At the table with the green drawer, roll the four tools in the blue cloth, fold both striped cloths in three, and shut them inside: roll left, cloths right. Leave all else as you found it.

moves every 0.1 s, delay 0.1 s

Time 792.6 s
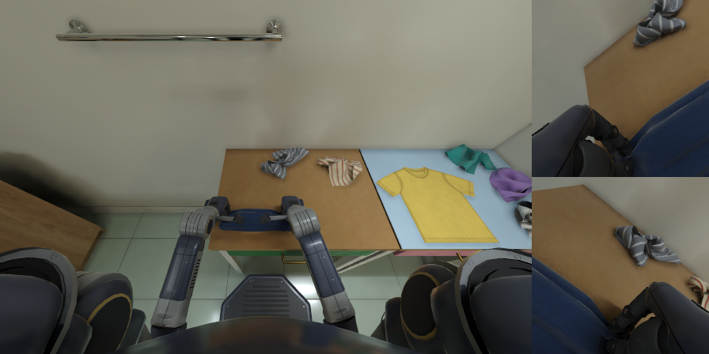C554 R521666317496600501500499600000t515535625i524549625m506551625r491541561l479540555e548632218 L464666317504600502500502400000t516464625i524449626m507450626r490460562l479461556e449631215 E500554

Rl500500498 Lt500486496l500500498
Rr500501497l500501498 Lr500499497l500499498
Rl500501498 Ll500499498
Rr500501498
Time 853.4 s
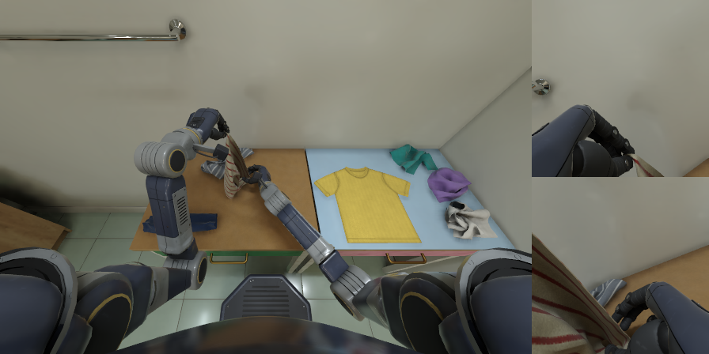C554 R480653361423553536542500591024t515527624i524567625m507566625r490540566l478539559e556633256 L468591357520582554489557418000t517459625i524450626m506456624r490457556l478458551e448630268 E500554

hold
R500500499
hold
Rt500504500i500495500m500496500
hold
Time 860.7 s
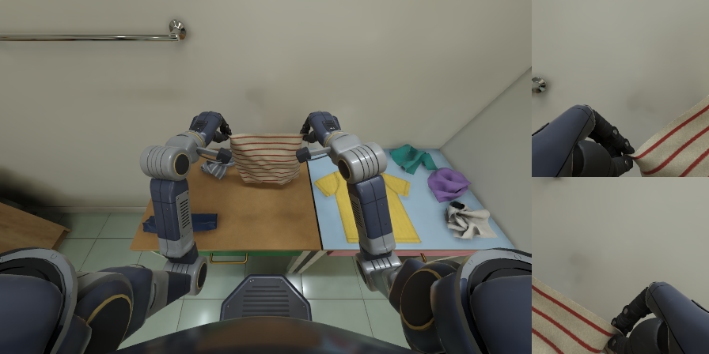C554 R530593357482582555491443582000t515538625i524548625m507550626r490543556l478542551e572627268 L469593357520582554489557418000t517459625i524450626m506456624r490457556l478458551e448631265 E500554

hold
hold
hold
hold
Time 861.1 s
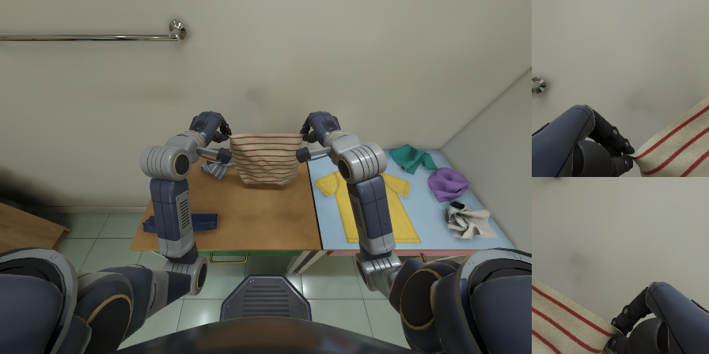C554 R530593357482582555492443582000t515538625i524548625m507550626r490543556l478542551e572627268 L469593357520582554489557418000t517459625i524450626m506456624r490457556l478458551e448631265 E500554

hold
hold
hold
hold
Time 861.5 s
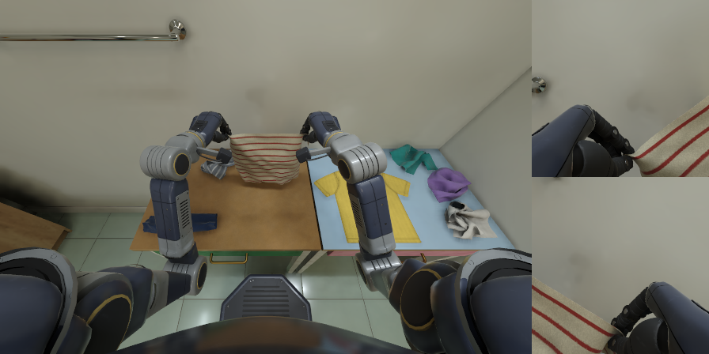C554 R530593357482582555492443582000t515538625i524548625m507550626r490543556l478542551e572627268 L469593357520582554489557418000t517459625i524450626m506456624r490457556l478458551e448631265 E500554

hold
hold
hold
hold
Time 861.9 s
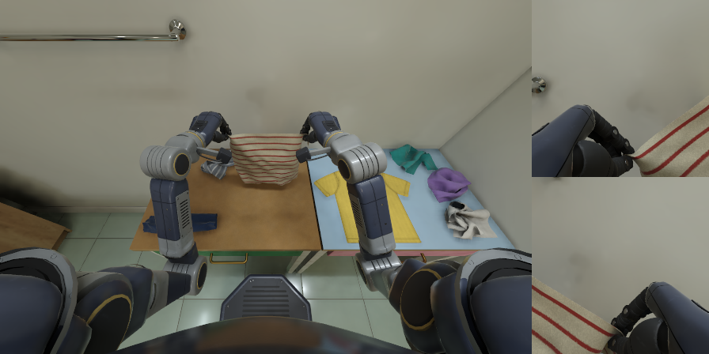C554 R530593357482582555492443582000t515538625i524548625m507550626r490543556l478542551e572627268 L469593357520582554489557418000t517459625i524450626m506456624r490457556l478458551e448631265 E500554

hold
hold
hold
hold
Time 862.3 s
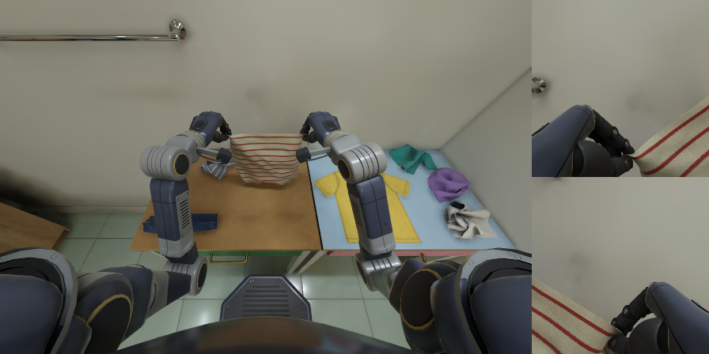C554 R530593357482582555492443582000t515538625i524548625m507550626r490543556l478542551e572627268 L469593357520582554489557418000t517459625i524450626m506456624r490457556l478458551e448631265 E500554

hold
hold
R500500502500502499500 L500500502
R500501505500503497500 L501501506500502500500
R501503511500505494500e504494513 L503502511499504500500
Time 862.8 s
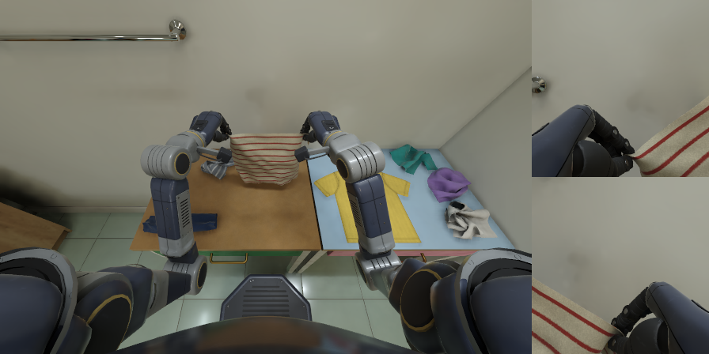C554 R531594358484582555492444582000t515538625i524548625m507550626r490543556l478542551e572627268 L469593358521582554488557419000t517459625i524450626m506456624r490457556l478458551e448631266 E500554

R502504516500508492500 L503503515499505500500
R502504518499509491500 L504504518499506500500
R502504517499509491500 L504505518499507500500
R502507512499508492500 L503508513498505501500
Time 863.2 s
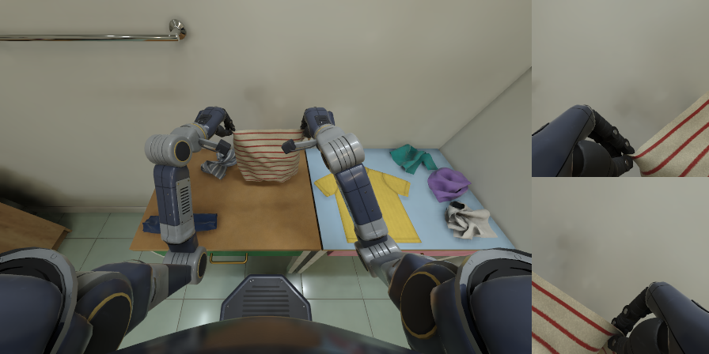C554 R532595365500584555495445584000t515538625i524548625m507550626r490543556l478542551e573623275 L471595365525583550481555419000t517459625i524450626m506456624r490457556l478458551e447629271 E500554

R501510505498506494500 L502510505498504501500
R501513497498503497500 L502512497498503501500
R500514491498501499500 L500515491497501501500
R500514486497501500500 L500514486497500501500
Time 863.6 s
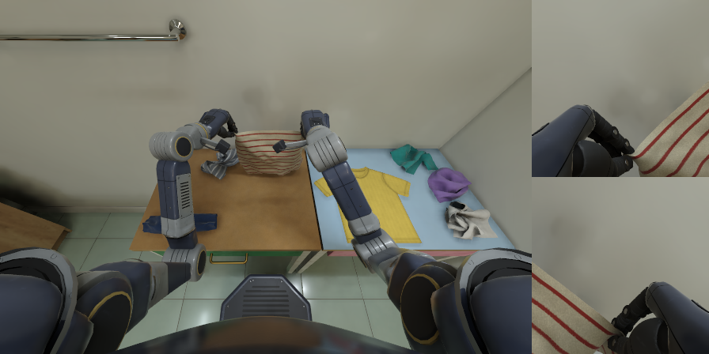C555 R533601366510585552498448586000t515538625i524548625m507550626r490543556l478542551e571623278 L472601366526585546476552418000t516459625i524450626m506456624r490457556l478458551e447628272 E500554

R500513483496501500500 L500513483497500501500
R500512482497500500500 L500513482497500501500
R500512482497500500500 L500512482497500501500
R500512482496500500500 L501511482497501501500
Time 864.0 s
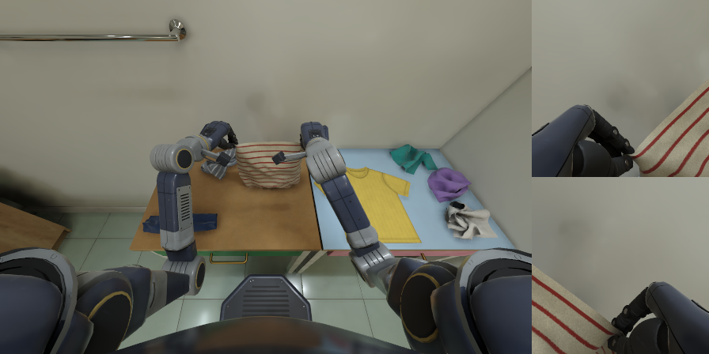C554 R533607360511587548498452588000t515538625i524548625m507550626r490543556l478542551e569626271 L472607360525587542475548416000t516459625i524450626m506456624r490457556l478458551e447631265 E500554

R500512482496500500500 L501512482497501501500
R500511482497501500500 L500512481497500501500
R500511481497501500500 L500512481497500501500
R500512481497500500500 L500511482496501501500
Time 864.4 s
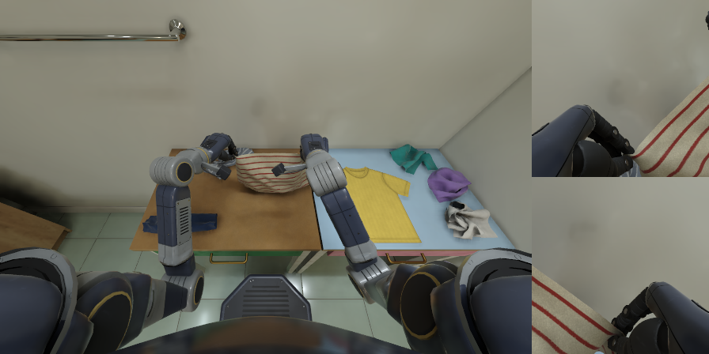C554 R533612353511590543499457590000t515538625i524548625m507550626r490543556l478542551e567630263 L472612352524589538474544414000t516459625i524450626m506456624r490457556l478458551e447633257 E500554

R500512482496500500500 L500511482496501501500
R501512482496501500500 L500512482497500502500
R500512482496501500500 L500512482497500502500
R500512482496500500500 L500512482496501501500
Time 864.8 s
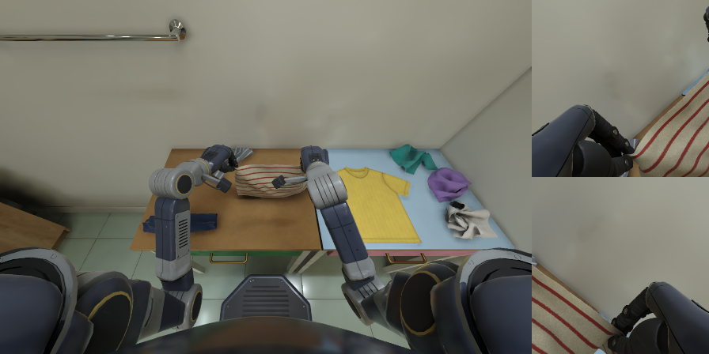C554 R533617345511592538500462592000t515538625i524548625m507550626r490543556l478542551e562632253 L472617345522592533473539412000t516459625i524450626m506456624r490457556l478458551e447633249 E500554

R500512482495500500500 L500512482495501502500
R500512483494501500500 L500512483495501502500
R500512483494501500500 L501512483495501502500
R500512483495500500500 L501513483494500502500
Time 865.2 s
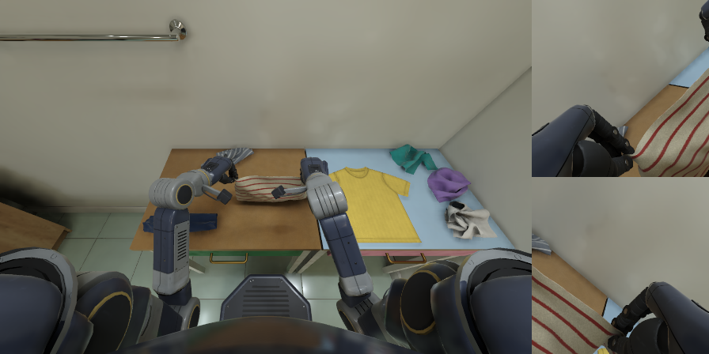C554 R533624336511595530500470595000t515538625i524548625m507550626r490543556l478542551e557633245 L472624336520594526470531410000t516459625i524450626m506456624r490457556l478458551e447634242 E500554

R501513483495501500500 L501512482494500502500
R500513483494501500500 L500512482495501502500
R500512482494500500500 L500512483495501502500
R500512482494500500500e484496478 L500512483494501502500
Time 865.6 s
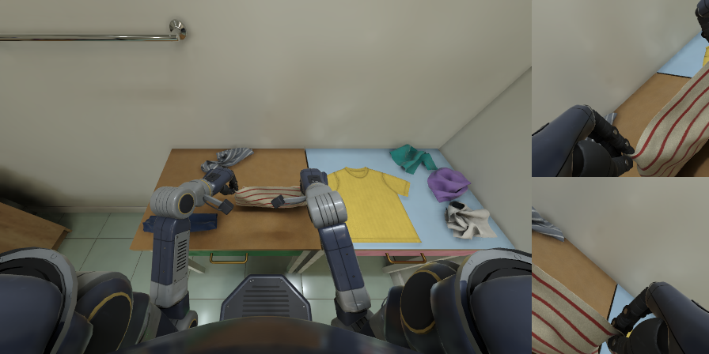C554 R533630328511597522501478598000t515538625i524548625m507550626r490543556l478542551e552633236 L472630328517597518469522408000t516459625i524450626m506456624r490457556l478458551e447633236 E500554

R500513483494501500500e483495478 L501513483494501502500
R500513484495501500500e486495479 L501513483495500502500
R500513483495501500500 L500513483495500502500
R500514483495500500500 L500514483495501502500
